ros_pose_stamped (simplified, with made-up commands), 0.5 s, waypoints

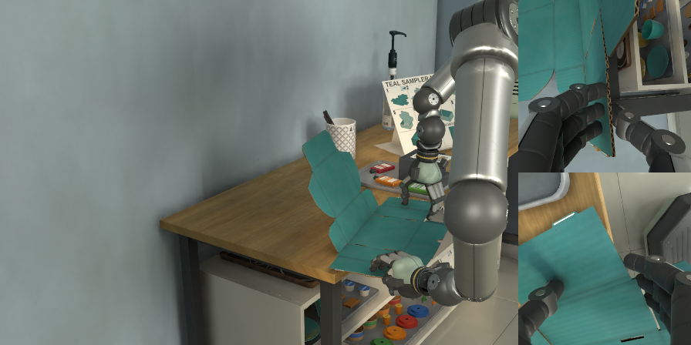R 407 -227 762, 11 -1 -99, -98 15 -11, 72, tips 0 -51 144, 23 28 145, 0 39 147, -23 48 146. L 301 173 758, 85 -44 -28, -24 13 -96, 0, tips 0 10 144, 23 -6 146, 0 -7 146, -23 -7 146. Base. Camera -364 1400 1473, 61 -73 -32, -77 -63 -4
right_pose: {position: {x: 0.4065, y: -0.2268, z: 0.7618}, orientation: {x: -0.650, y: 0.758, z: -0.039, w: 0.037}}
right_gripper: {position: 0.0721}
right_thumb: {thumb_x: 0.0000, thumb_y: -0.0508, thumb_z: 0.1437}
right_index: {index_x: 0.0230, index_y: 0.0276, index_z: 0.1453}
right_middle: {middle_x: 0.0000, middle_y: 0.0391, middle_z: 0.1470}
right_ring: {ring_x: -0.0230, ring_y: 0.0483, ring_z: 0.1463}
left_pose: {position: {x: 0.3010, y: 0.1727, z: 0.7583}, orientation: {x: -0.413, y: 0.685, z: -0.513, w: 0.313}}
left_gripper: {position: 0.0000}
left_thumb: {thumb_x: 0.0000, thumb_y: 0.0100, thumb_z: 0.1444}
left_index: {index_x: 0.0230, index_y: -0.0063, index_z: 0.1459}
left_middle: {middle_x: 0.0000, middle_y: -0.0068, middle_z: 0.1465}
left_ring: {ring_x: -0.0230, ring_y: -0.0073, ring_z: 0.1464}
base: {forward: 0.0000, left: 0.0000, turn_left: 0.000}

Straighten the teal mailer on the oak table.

right_pose: {position: {x: 0.4296, y: -0.2576, z: 0.7850}, orientation: {x: -0.703, y: 0.709, z: -0.040, w: 0.043}}
right_gripper: {position: 0.0429}
right_thumb: {thumb_x: 0.0000, thumb_y: -0.0360, thumb_z: 0.1445}
right_index: {index_x: 0.0230, index_y: 0.0342, index_z: 0.1465}
right_middle: {middle_x: 0.0000, middle_y: 0.0341, middle_z: 0.1468}
right_ring: {ring_x: -0.0230, ring_y: 0.0341, ring_z: 0.1464}
left_pose: {position: {x: 0.3036, y: 0.1740, z: 0.7580}, orientation: {x: -0.411, y: 0.687, z: -0.513, w: 0.311}}
left_thumb: {thumb_x: 0.0000, thumb_y: -0.0047, thumb_z: 0.1374}
left_index: {index_x: 0.0230, index_y: 0.0004, index_z: 0.1431}
left_middle: {middle_x: 0.0000, middle_y: 0.0010, middle_z: 0.1434}
left_ring: {ring_x: -0.0230, ring_y: 0.0006, ring_z: 0.1433}
base: {forward: -0.0001, left: -0.0001, turn_left: 0.000}
